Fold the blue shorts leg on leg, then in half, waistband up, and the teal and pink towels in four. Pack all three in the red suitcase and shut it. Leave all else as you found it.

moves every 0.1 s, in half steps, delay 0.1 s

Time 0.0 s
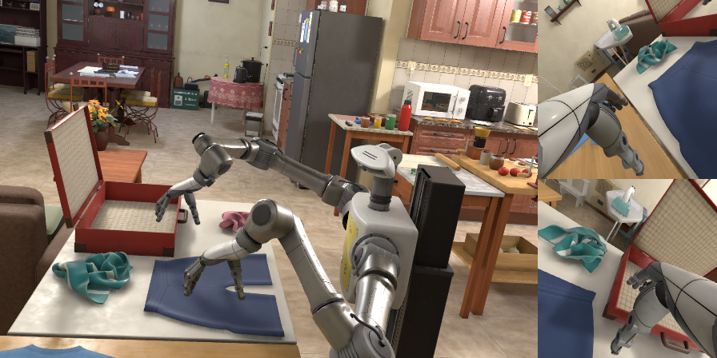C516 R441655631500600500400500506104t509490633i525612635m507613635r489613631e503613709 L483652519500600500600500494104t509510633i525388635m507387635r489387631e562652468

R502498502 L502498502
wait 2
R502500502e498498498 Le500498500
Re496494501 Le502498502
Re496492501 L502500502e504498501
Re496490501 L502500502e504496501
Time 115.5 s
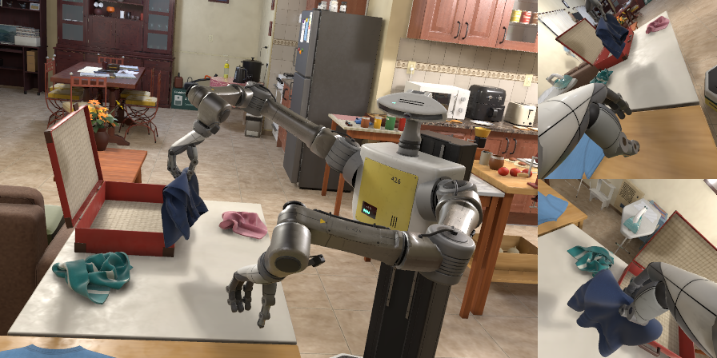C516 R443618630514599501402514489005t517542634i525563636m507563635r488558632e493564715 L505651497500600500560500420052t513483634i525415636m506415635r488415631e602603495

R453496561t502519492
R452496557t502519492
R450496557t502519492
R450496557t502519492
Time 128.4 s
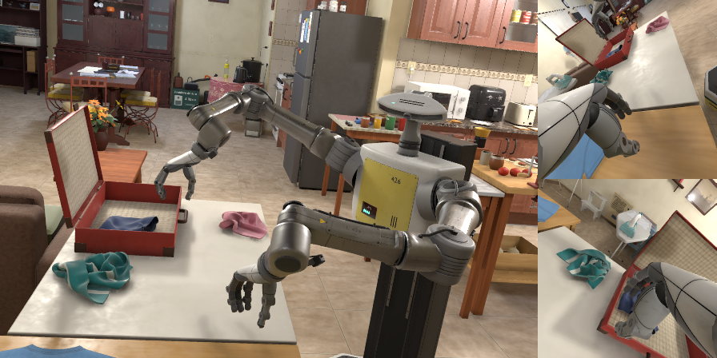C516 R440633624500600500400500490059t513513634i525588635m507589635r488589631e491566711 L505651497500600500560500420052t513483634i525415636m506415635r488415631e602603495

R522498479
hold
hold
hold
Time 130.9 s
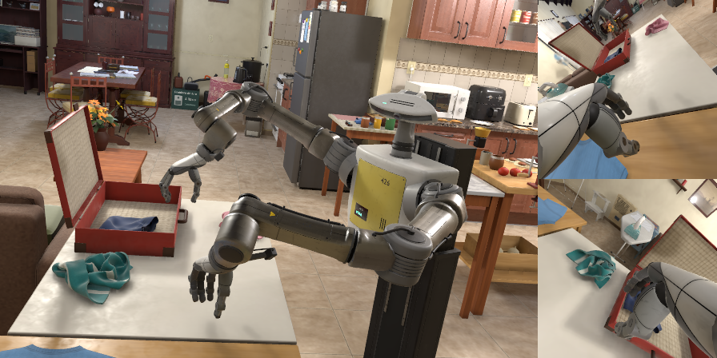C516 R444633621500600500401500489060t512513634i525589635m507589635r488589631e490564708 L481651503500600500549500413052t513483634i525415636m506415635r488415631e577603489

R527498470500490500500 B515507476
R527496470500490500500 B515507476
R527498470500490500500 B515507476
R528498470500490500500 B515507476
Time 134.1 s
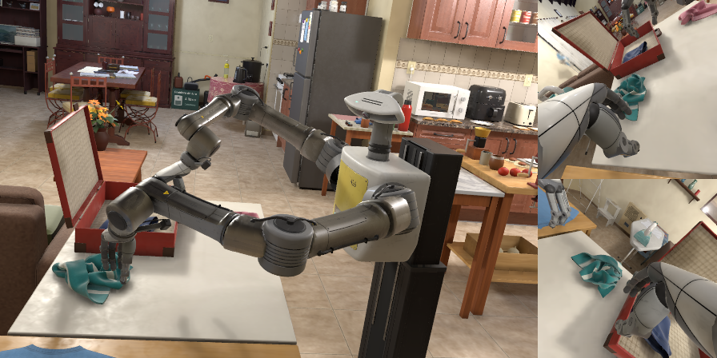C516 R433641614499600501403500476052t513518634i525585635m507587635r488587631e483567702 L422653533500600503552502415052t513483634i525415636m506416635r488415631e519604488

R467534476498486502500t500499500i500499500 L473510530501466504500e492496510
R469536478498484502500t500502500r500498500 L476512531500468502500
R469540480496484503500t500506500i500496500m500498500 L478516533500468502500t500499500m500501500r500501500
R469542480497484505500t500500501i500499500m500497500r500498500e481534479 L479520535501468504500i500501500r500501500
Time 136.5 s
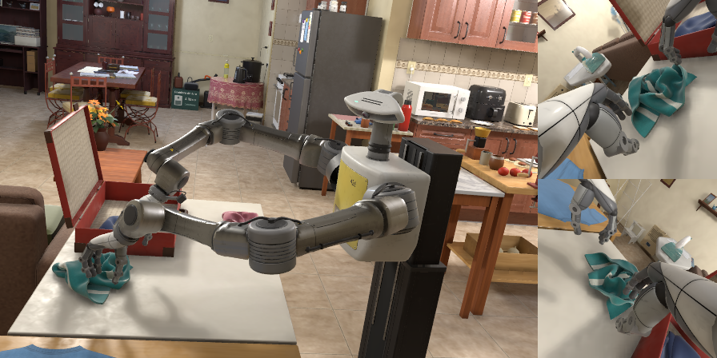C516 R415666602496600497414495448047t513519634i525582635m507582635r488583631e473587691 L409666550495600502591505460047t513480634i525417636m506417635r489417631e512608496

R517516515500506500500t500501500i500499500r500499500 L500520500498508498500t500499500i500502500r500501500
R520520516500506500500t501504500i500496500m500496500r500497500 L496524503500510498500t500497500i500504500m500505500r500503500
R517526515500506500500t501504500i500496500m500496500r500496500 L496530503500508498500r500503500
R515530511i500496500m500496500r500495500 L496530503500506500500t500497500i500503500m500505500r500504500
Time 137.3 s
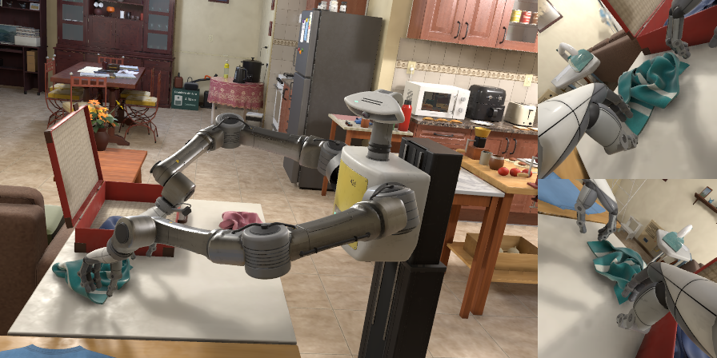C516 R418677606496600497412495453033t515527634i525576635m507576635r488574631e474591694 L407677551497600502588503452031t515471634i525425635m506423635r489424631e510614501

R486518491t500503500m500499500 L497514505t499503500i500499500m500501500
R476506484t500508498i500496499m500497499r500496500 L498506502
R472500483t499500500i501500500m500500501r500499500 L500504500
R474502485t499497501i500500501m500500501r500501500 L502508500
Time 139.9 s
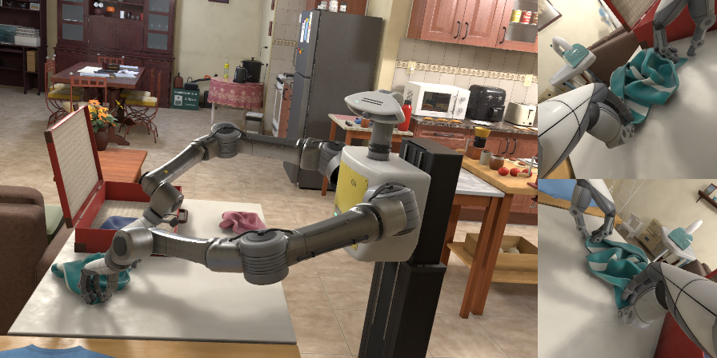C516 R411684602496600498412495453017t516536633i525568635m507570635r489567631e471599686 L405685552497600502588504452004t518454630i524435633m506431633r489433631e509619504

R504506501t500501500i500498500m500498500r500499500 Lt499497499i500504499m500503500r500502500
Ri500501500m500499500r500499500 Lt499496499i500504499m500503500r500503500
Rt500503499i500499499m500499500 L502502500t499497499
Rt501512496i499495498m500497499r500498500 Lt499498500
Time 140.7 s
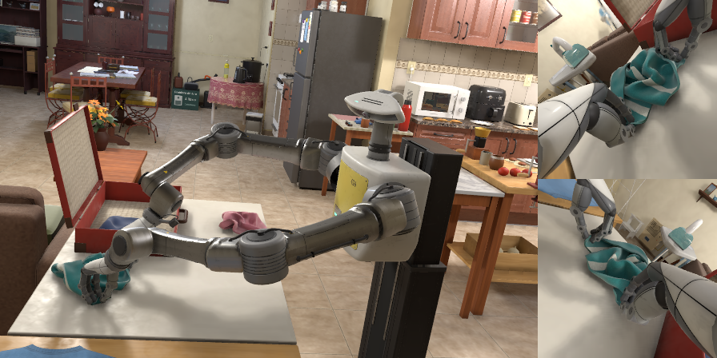C516 R410684602496600498412496453000t519550630i524561633m507565633r489564631e471599686 L405685552497600502588504452003t518455631i524437634m506435634r489437631e509619504

R502504500t499502499i500497500 Lt500493498r500501500
Rt499503499m500498500r500499500 Lt500492497i499506498m500503499r500501500
Rt499503499r500499500 Lt500492497m500503499r500502500
Rt499504499i500497499m500498500r500499500 Lt500492497i499506498
Rt499504499r500499500 Lt500492497
R502502500t499504499i499496499r500499500 Lt500492497
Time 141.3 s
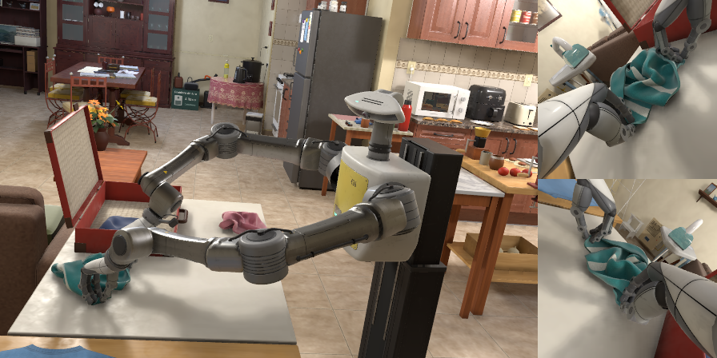C516 R410684602496600498412496453000t519550630i524561633m507563633r489562631e471599686 L405685552497600502588504452001t518454632i524438634m506436634r489439631e509619505

Rt499505498m500498500r500499500 Lt500492497
Rt499505498r500499500 L502502500t500492497
Rt499505498i500496499r500499500 Lt500492497
Rt499506498r500499500 Lt500492497
Rt500506498 Lt500492497
Rt500506498i499495498m500499500r500499500 Lt500492497
Rt500506498 Lt500492497
Rt500506498r500499500 Lt500492497
Rt500506497m500499500 Lt500492497
Rt500506497 Lt500492497
Rt500506497 Lt500492497
Rt500506498 Lt500492497
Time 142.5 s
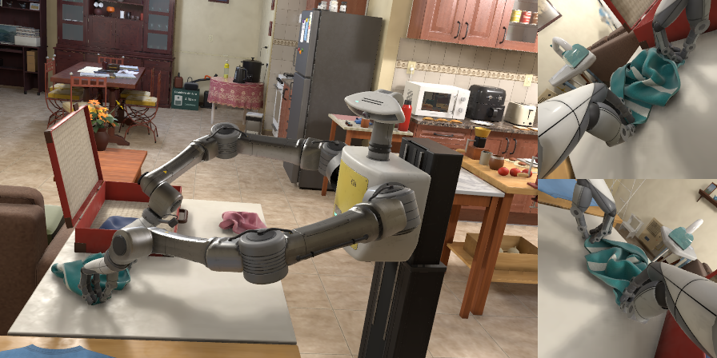C516 R410684602496600498412496453000t519550631i524560634m507560633r489559631e471599685 L405685552497600502588504452001t518454632i524438634m506436634r489439631e509619505

Rt500506498 Lt500492497
R505498503t500506498 L506496499t500492497
R509492504500500500500t500506497 L508490498500498502500t500492497
R513486505498500502500t500506498 L511482496t500492497e504488489
R516478507t500506498m500499500 L515476495500498502500t500491497
R516474509498500502500t500506498i499494498 L515472495501496504500t500491497m500503499
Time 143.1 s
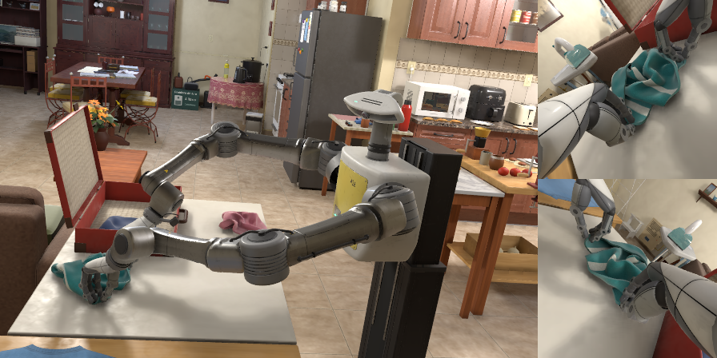C516 R411683602496600498412495453000t519551631i524561634m507560633r489559631e471598687 L406683551496600502588504453001t518454632i524438634m506436634r489440631e510618502

R518476509498500502500t500506497r500499500e504480509 L515474495503496504500t500491497i499507498
R516478507498500502500t500506497i499493498m500499500e504482509 L513474495t500491497r500501500
R515478505t498493504i501501502m500500502r500497500 L513474495502498502500t500491497
R514480507500500502500t499494504i501499501m500498502r500495500 L511478496500496502500t500491496m500503499
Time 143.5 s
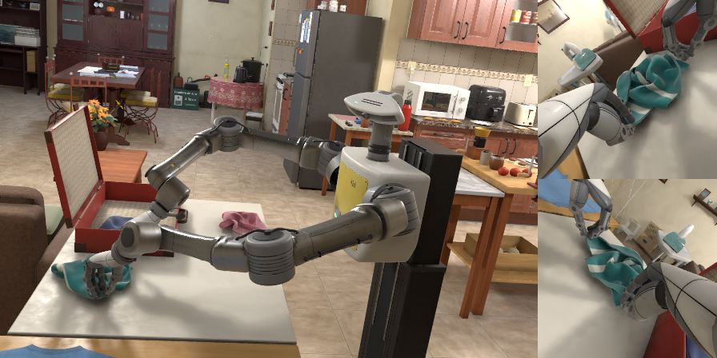C516 R414678604494600496412493453000t519551631i524561634m507560633r489558631e473593690 L408678550494600503589507455000t518454632i524437635m506437634r489440631e512615498

R514484507500500502500t499496503i500497501m500497501r500495500 L511482496500498502500t500491496i499508497m500504499r500501500
R509486504t500500501i500494500m500495500r500499500 L510484498t500491496
R507490503498500500500t500501500i500494500 L508490498t500491496
R504494501t501508497i499496498m500498499 L504494497500498500500t500490497
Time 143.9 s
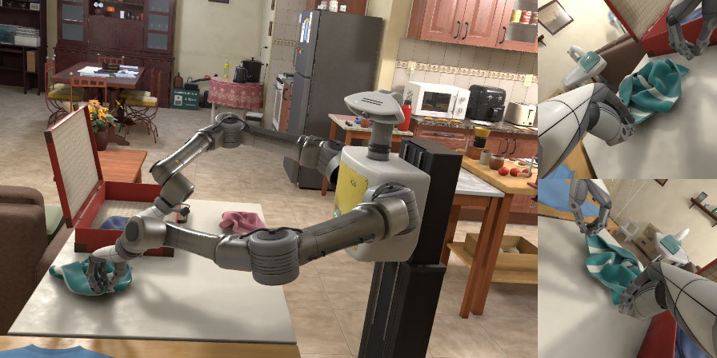C516 R416675605492600496412492453000t518545635i525559636m507557635r489554632e473591693 L410674549493600503589508456000t518454632i524437635m506437634r489441631e514614495

Rt501508497i499496498m500498499 Lt500490497
Rt501506498i499498498 Lt500490497
Rt500504499 Lt500490496i499509497
Lt500490496r500501500
Lt500490496
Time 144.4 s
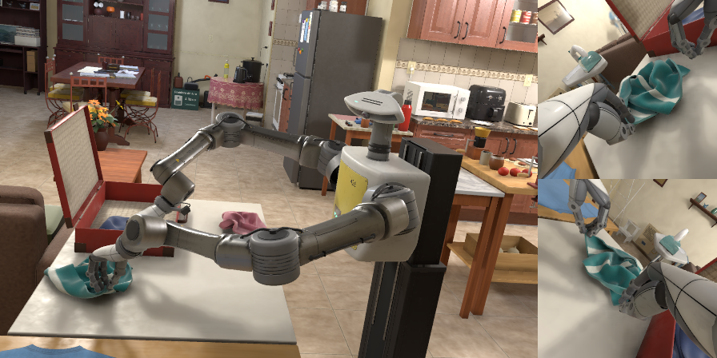C516 R417674605492600496412491453000t518546634i525557635m507555635r489555632e474590693 L410673549493600503590508457000t518453632i525437635m506437635r489441631e515614494

R505492503t500503499i500498500m499500500r500501500 L509492496t500490496
R509486504t500501500 L516486489500498502500t500490496
R515480505500502500500t499495500i500502500m500505500r500505500 L524478479503496504500t500490496
R518476507t500498500i500499500m500501500r500501500 L531474473503494504500t500490496
R518476509502502498500t499496500i500502500m500504500r500504500 L535472472503494504500t500490496
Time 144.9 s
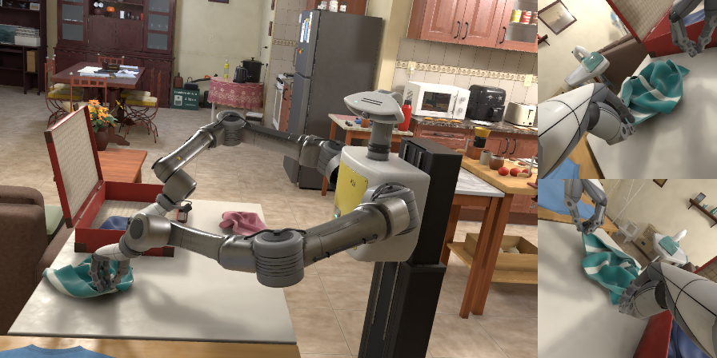C516 R418672606492600495412491453000t518545635i525558636m506556635r489557632e474589695 L413671546491600504590510458000t518453632i525437635m506437635r489442631e517613491

R518476509502504498500t500499500i500501500m500501500r500501500 L536474474503496504500t500490496m500504498
R518478507t499496500i500504500m500504500r500505500 L535474472501496504500t500490496
R516478507502502500500t500499500i500501500m501500500r500501500 L535476472501496504500t500490496
R516480509502504498500t499496500i500503500m500503500r500503500 L538476474502496502500t500490496
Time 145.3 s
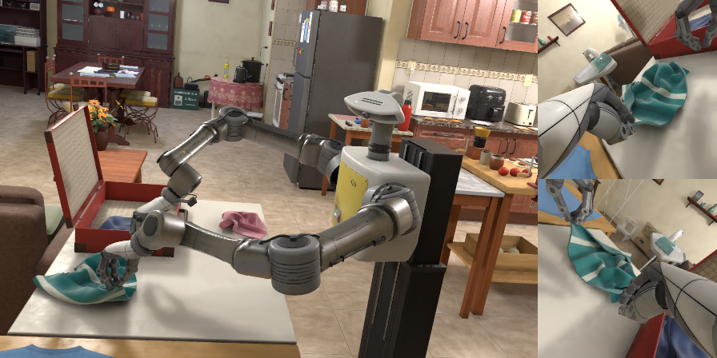C516 R421668608493600496411492455001t517542635i525559636m506559635r489560632e476585697 L419666541488599505591513462000t518453632i525437635m506437635r489442631e525611482

R516480509t500499500i500500499m500501500r500500499 L540476475502496502500t500490496
R516480507500504500500t499496500i500504500m500504500r500504500 L540476475t500490496
R515482505500504500500t500499500i500501500m500501500r500501500 L540480475500498502500t500490496
R516484507502504498500t499497500i500504500m500503500r500504500 L542480475500496502500t500490496
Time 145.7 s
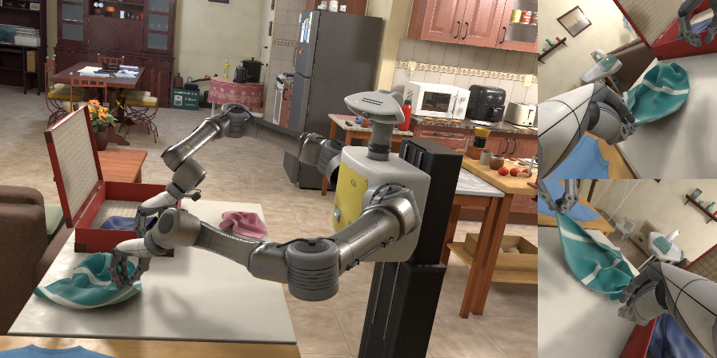C516 R424663609494600497410493457007t517539635i525562635m506562635r489563631e477582699 L428660535486599505592515465000t518453632i525437635m507437635r489442631e533609475

R516484507502504498500t500500499i500501500m500501500r500501500 L542480477t500490496
R516484507500506500500t499496500i500504500m500504500r500504500 L543480479502498500500t500490496e536480476
R516486507500506500500t500499500i500501500m500501500r500501500e502492500 L543482479502498500500t500490496e534480479
R513488505t499496500i500504500m500504500r500503500 L539484482500498500500t500490496
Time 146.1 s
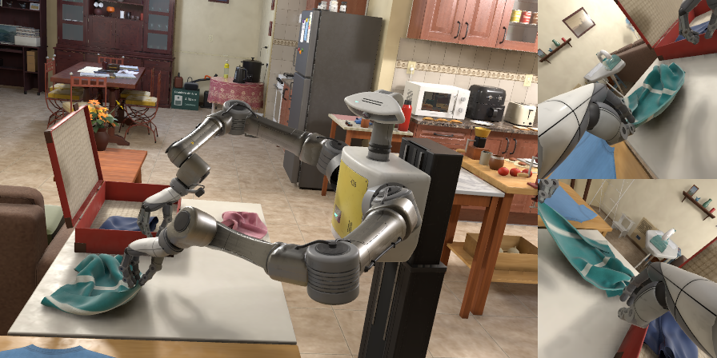C516 R427660611494600497408494461012t516537634i525565635m507565635r489566631e478580701 L436656529484599506593517467000t518453632i525437635m507437635r489442631e542606469

R511488504502504498500t500499500i500501500m500501500r500501500 L534484485t500490496
R509496504t499496500i500504500m500504500r500504500 L526492489t500490496
R505494503500502500500t499494500i500506500m500506500r500506500 L519492492500500500500t500490496
Rt498491500i500509500m500509500r500509500 L512494498t500490496
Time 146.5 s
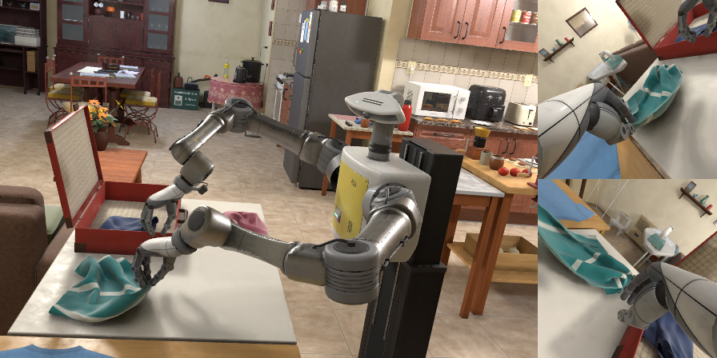C516 R430658611495600498407495463018t516533634i525568635m507568635r489569631e478578701 L443653526484598506593517468000t518453632i525437635m507437635r489442631e549604465

Rt498489500i500511500m500511500r500511500 Lt500490496
R502498502t498490500i500510500m500510500r500510500 Lt500490496
Rm500506500r500506500 Lt500490496
Lt500490496
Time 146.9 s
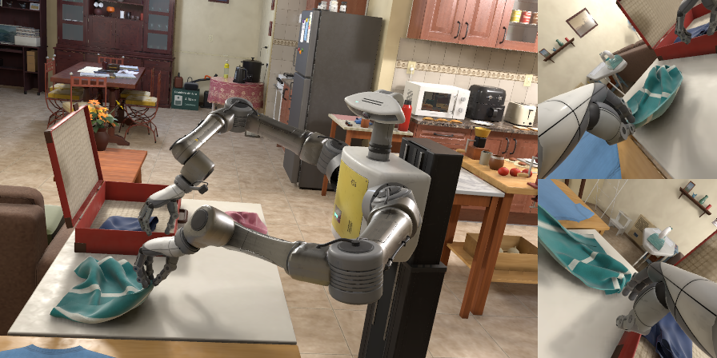C516 R430658612495600498407495464043t514521634i525580635m507581635r489581631e479578701 L445653525484598506593517468000t518453632i525437635m507437635r489442631e550603465

Lt500490496
Lt500490496
Lt500490496
Lt500490496
Lt500490496
Lt500490496
Lt500490496
L501492506t500490496
R505498503 L500476512500498500500t500490496
R507496507500502500500 L500458518t500490496
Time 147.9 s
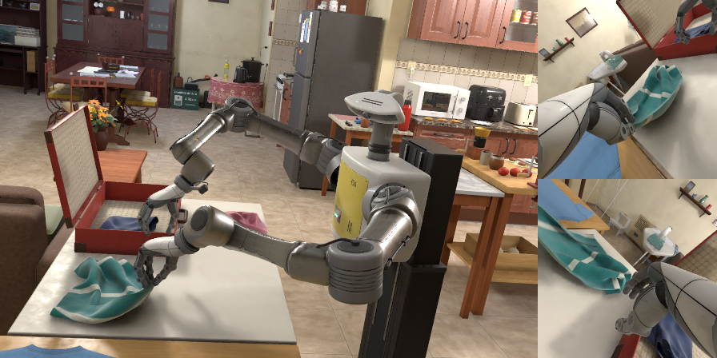C516 R430658612495600498407495464048t513518634i525583635m507583635r489583631e479578701 L444653526484599506593517468000t518453632i525437635m507437635r489442631e550603465

R510494508 L497440527500498500500t500490496
R510494508 L497430533500498500500t500490496
R510494508 L497428535500496500500t500490496
R510494508500502500500 L495428536t500490496
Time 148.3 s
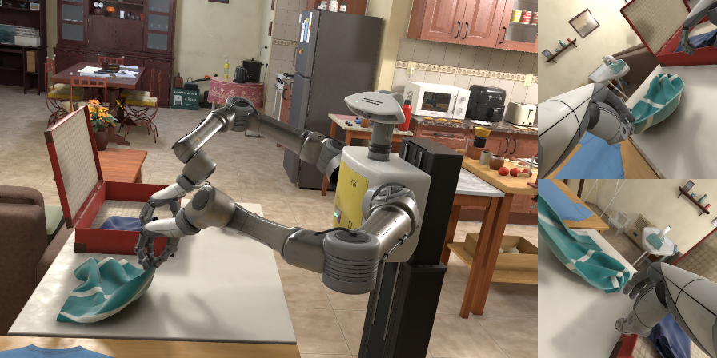C516 R431657613495600498407495464048t513518634i525583635m507583635r489583631e479577702 L444641531484598506594517470000t518453632i525437635m507437635r489442631e547598466

R510494508 L495426536500498500500t500490496e473462518
R510494508500502500500 L497428535500498500500t500490496e473458520
R510494510500502500500 L497428537498498500500t500490496e470466522
R510494510500502500500 L495428538500498500500t500490496e468468525
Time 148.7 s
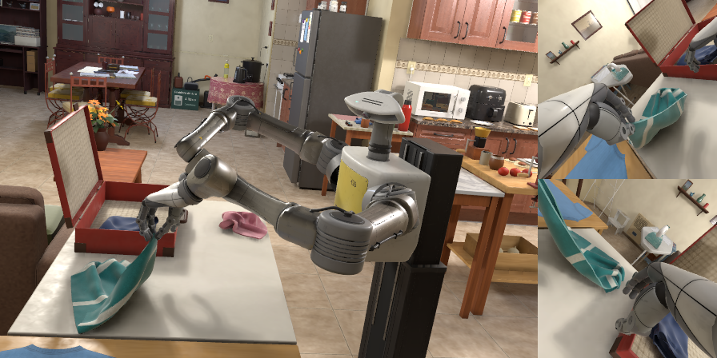C516 R433657614495600498406495465048t513518634i525583635m507583635r489583631e480577704 L442628537483598505594517471000t518453632i525437635m507437635r489442631e542590470

R510494508500502500500 L494428540500496500500t500490496
R511494506500502500500 L496430540t500490496
R510494508500502500500 L496430540t500490496
R510494508500502500500 L496430542500498500500t500490496
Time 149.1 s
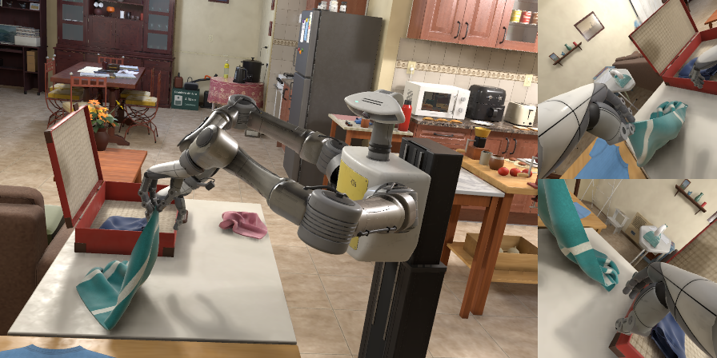C516 R435655616495600498406495467048t513518634i525583635m507583635r489583631e481576705 L441611546483599505595517474000t518453632i525437635m507437635r489442631e536583475

R510494508500502500500 L496430542t500490496
R510494508500504500500 L496432542500498502500t500490496
R510494508 L497434544t500490496
R512494508500502500500 L495434544500498500500t500490496e470460543
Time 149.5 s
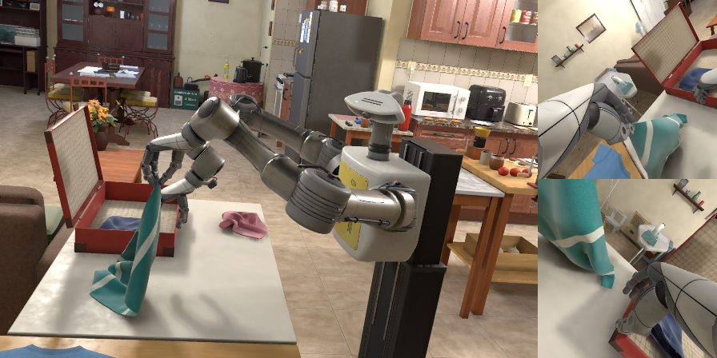C516 R436654618495600498405494469048t513518634i525583635m507583635r489583631e482575707 L439597555483598505595517475000t518453632i525437635m507437635r489442631e530575482

R512494508500502500500 L495434546t500490496e472458544
R510494508500504500500 L497436544498498502500t500490496
R507494507 L497444537t500490496
R507494505 L498454529t500490496
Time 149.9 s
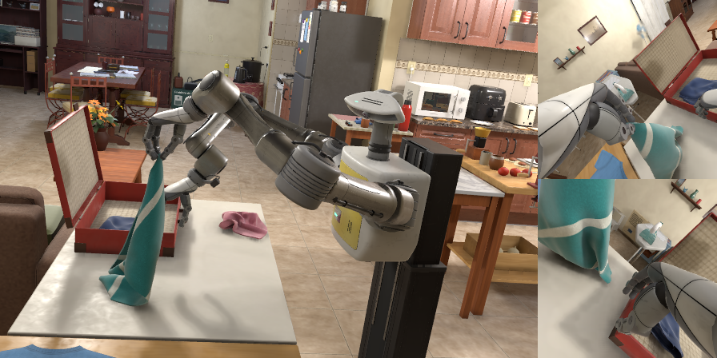C516 R438654620495600498404494471048t513518634i525583635m507583635r489583631e483574708 L438583565483598504595517476000t518453632i525437635m507437634r489442631e525567490

R507496503 L499466523t500490496
L501476516t500490496
R504498499500502500500 Lt500490496
Lt500490496
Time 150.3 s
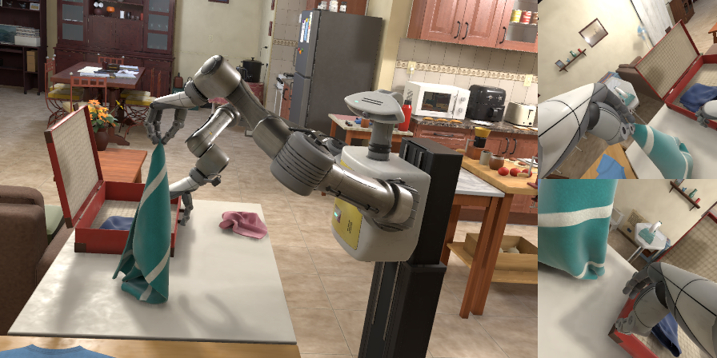C516 R439653620495600498404494471048t513518634i525583635m507583635r489583631e484574709 L437576570483598504595517476000t518453632i525437635m507437634r489442631e522562496

Lt500490496
L502498500500498500500t500490496
Lt500490496
Lt500490496
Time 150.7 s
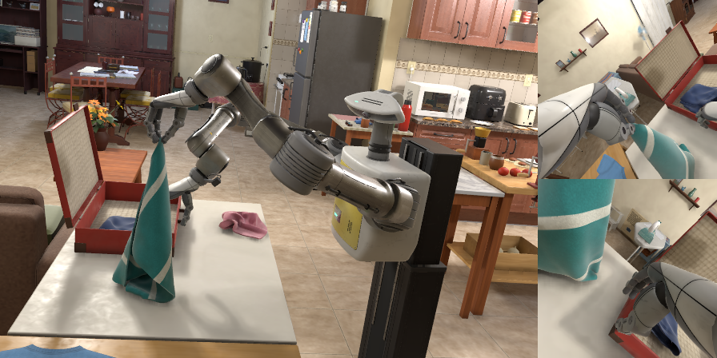C516 R439653620495600498404495472048t513518634i525583635m507583635r489583631e483574709 L437575570483598504596518477000t518453632i525437635m507437634r489442631e522562496

Lt500490496
Lt500490496
Lt500490496
Lt500490496
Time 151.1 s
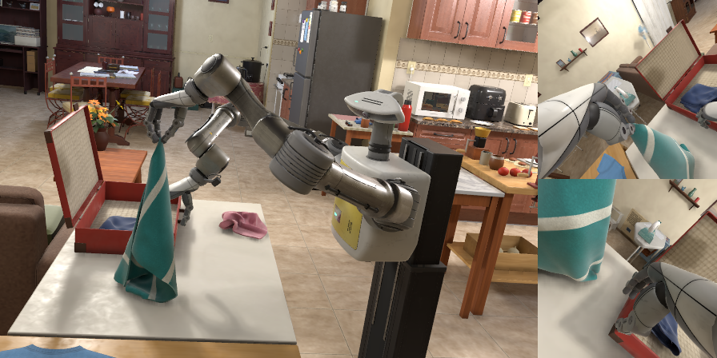C516 R439653620495600498404495472048t513518634i525583635m507583635r489583631e483574709 L437575570483598504596517477000t518453632i525437635m507437634r489442631e522562496

Lt500490496
Lt500490496
Lt500490496
Lt500490496
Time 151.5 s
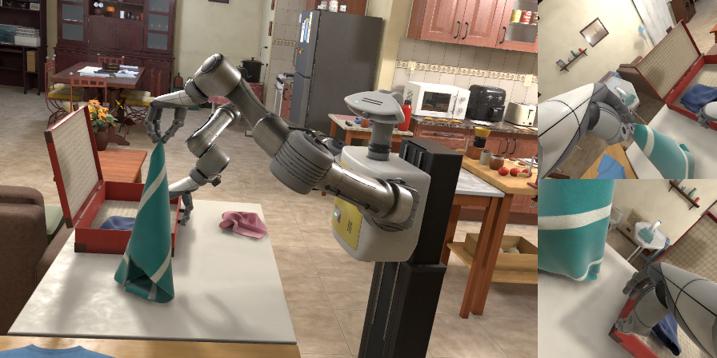C516 R439653620495600498404495472048t513518634i525583635m507583635r489583631e483574709 L437575570483598504596517477000t518453632i525437635m507437634r489442631e522562496

Lt500490496
Lt500490496
Lt500490496
Lt500490496
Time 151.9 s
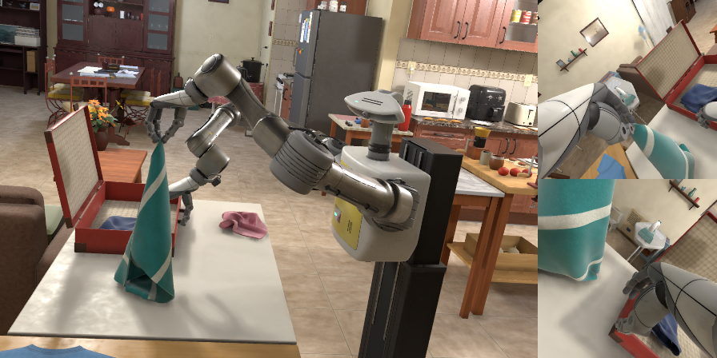C516 R439653620495600498404495472048t513518634i525583635m507583635r489583631e483574709 L437575570483598504596517477000t518453632i525437635m507437634r489442631e522562496

Lt500490496
Lt500490496
Lt500490496
Lt500490496
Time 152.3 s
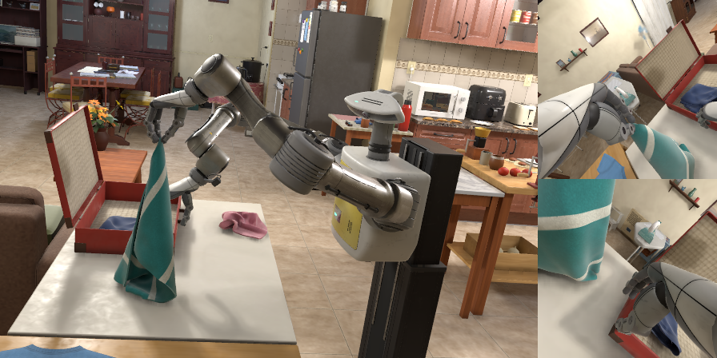C516 R439653620495600498404495472048t513518634i525583635m507583635r489583631e483574709 L437575570483598504596517477000t518453632i525437635m507437634r489442631e522562496

Lt500490496
Lt500490496
Lt500490496
Lt500490496
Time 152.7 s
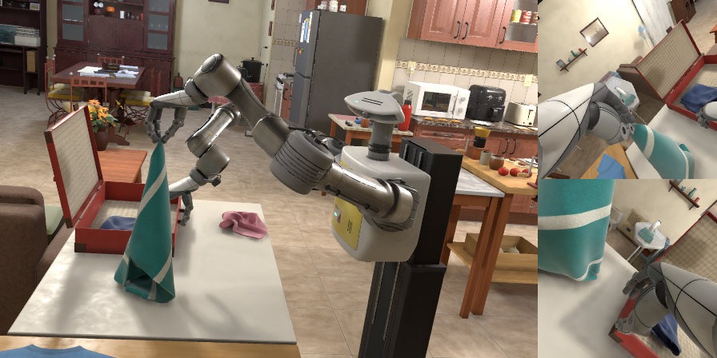C516 R439653620495600498404495472048t513518634i525583635m507583635r489583631e483574709 L437575570483598504596517477000t518453632i525437635m507437634r489442631e522562496

Lt500490496
Lt500490496
Lt500490496
Lt500490496
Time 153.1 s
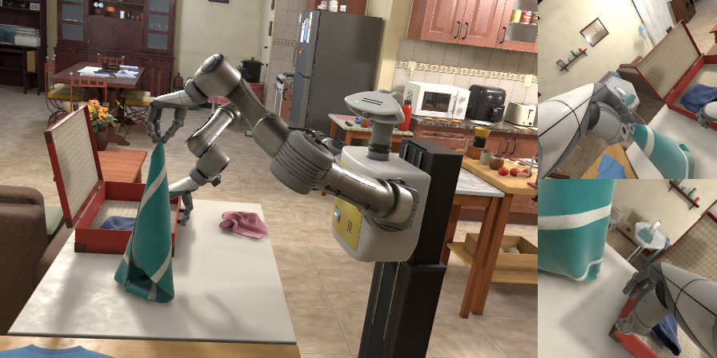C516 R439653620495600498404495472048t513518634i525583635m507583635r489583631e483574709 L437575570483598504596517477000t518453632i525437635m507437634r489442631e522562496

Lt500490496
Lt500490496
Lt500490496
Lt500490496
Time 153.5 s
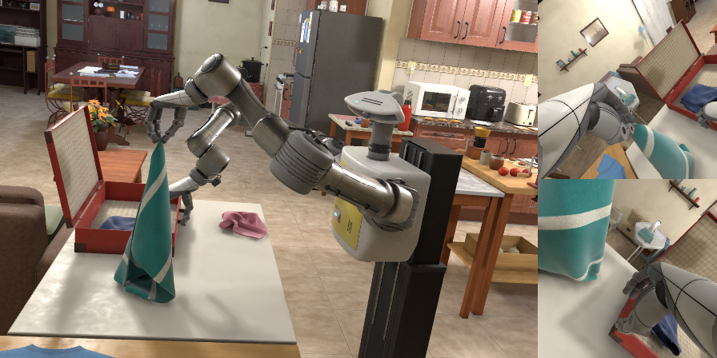C516 R439653620495600498404495472048t513518634i525583635m507583635r489583631e483574709 L437575570483598504596517477000t518453632i525437635m507437634r489442631e522562496

Lt500490496
Lt500490496
Lt500490496
Lt500490496
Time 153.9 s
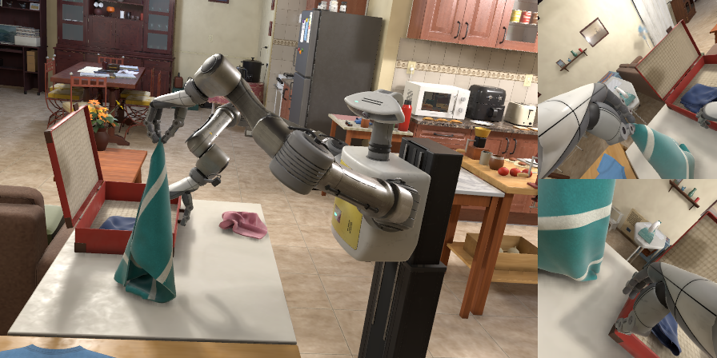C516 R439653620495600498404495472048t513518634i525583635m507583635r489583631e483574709 L437575570483598504596517477000t518453632i525437635m507437634r489442631e522562496

Lt500490496
Lt500490496
Lt500490496
Lt500490496
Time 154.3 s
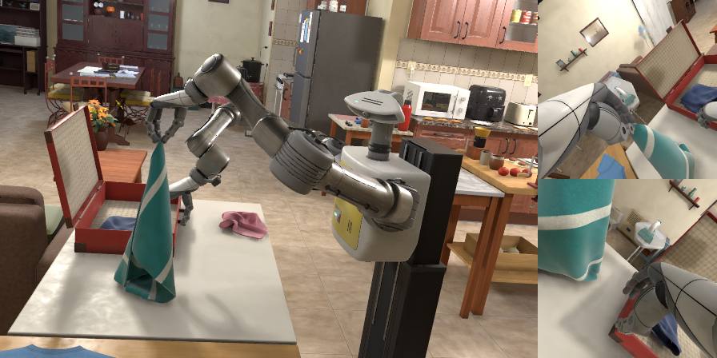C516 R439653620495600498404495472048t513518634i525583635m507583635r489583631e483574709 L437575570483598504596517477000t518453632i525437635m507437634r489442631e522562496

Lt500490496
Lt500490496
Lt500490496
Lt500490496
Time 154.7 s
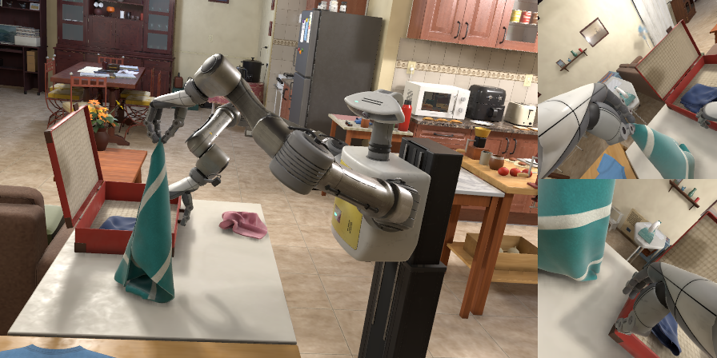C516 R439653620495600498404495472048t513518634i525583635m507583635r489583631e483574709 L437575570483598504596517477000t518453632i525437635m507437634r489442631e522562496

Lt500490496
Lt500490496
Lt500490496
Lt500490496
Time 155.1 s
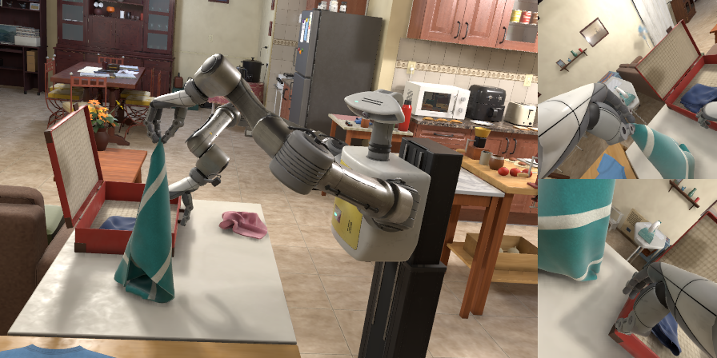C516 R439653620495600498404495472048t513518634i525583635m507583635r489583631e483574709 L437575570483598504596517477000t518453632i525437635m507437634r489442631e522562496

Lt500490496
Lt500490496
Lt500490496
Lt500490496
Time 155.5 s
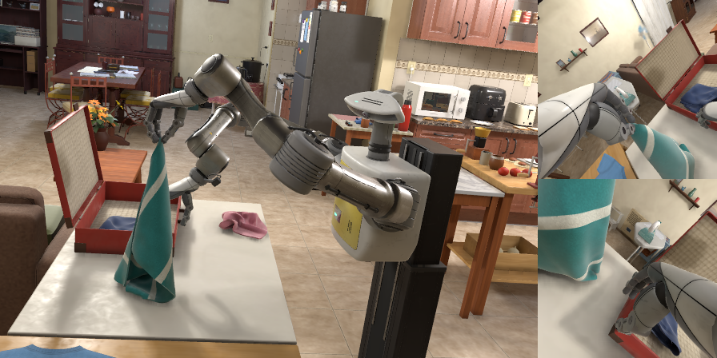C516 R439653620495600498404495472048t513518634i525583635m507583635r489583631e483574709 L437575570483598504596517477000t518453632i525437635m507437634r489442631e522562496

Lt500490496
Lt500490496
Lt500490496
L504494499t500490496
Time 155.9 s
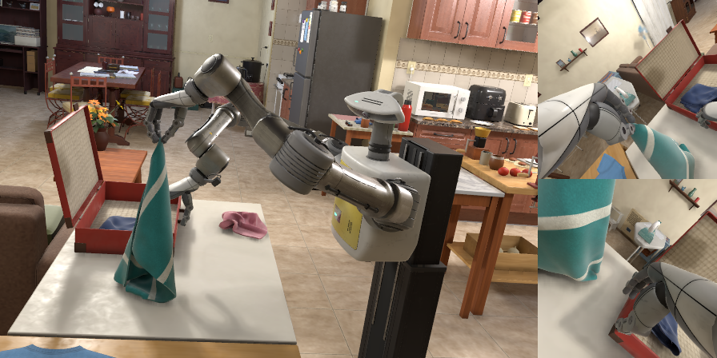C516 R439653620495600498404495472048t513518634i525583635m507583635r489583631e483574709 L437575570483598504596517477000t518453632i525437635m507437634r489442631e522562496

Re495496495 L504488499t500490496e498492502
R502500500e493492493 L504482499t500490496e498484500
Re493492493 L504478499t500490496e498480500
Re493492493 L502474500t500490496e496478503
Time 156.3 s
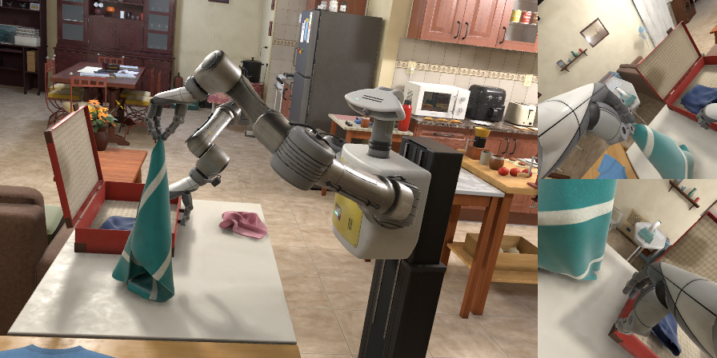C516 R439653620495600498404495472048t513518634i525583635m507583635r489583631e483572709 L437573570483598504596518477000t518453632i525437635m507437634r489442631e522560496

Re491490494 L502468500t500490496e496474503
Re490488492 L502464502t500490496e496470503
Re490488492 L504462501t500490496e496468501
Re488486490 L504460499t500490496e496464501
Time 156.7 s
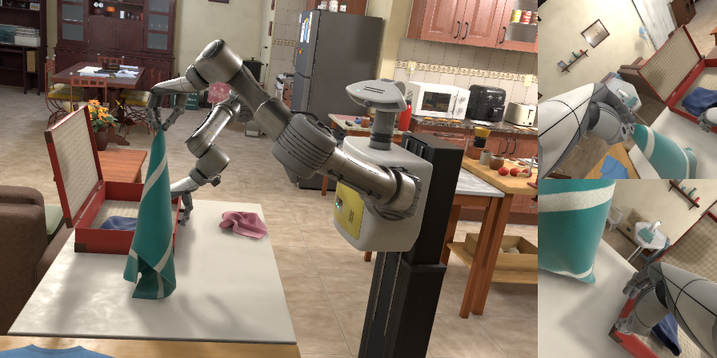C516 R439653620495600498404495472048t513518634i525583635m507583635r489583631e482570708 L437566570483598504596518477000t518453632i525437635m507437634r489442631e522554496

Re490484490 L504458499t500490496e496462501
Re490486490 L502456500t500490496e496460503
Re490486490 L502454500t500490496e496460503
Re490486490 L504454499t500490496e496460503
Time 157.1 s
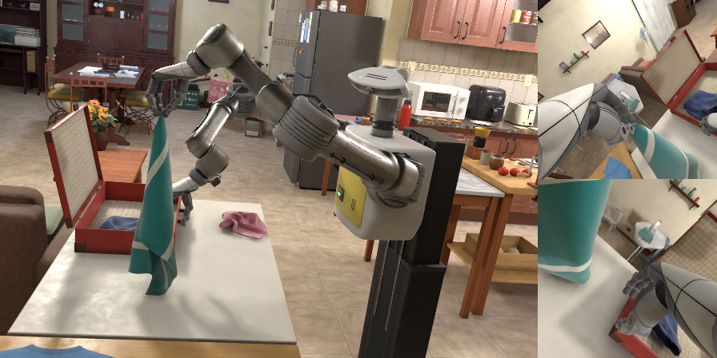C516 R439653620495600498404495472048t513518634i525583635m507583635r489583631e480566706 L437557570483598504596518477000t518453632i525437635m507437634r489442631e522545496

Re490486490 L504454499t500490496e496460503
Re492488489 L504454499t500490496e496460503
Re492488489 L504458499t500490496e496462503
Re492488491 L504462499t500490496e496466501
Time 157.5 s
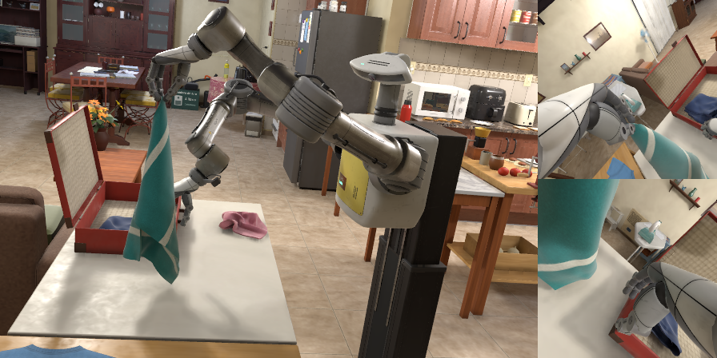C516 R439653620495600498404495472048t513518634i525583635m507583635r489583631e478562705 L437548570483598504596517477000t518453632i525437635m507437634r489442631e522535496

Re494490491 L502466500t500490496e496470501
Re494492493 L502468500t500490496e496472503
R504498501e496494493 L504472501t500490496e496478503
Re497494495 L504476501t500490496e496482503
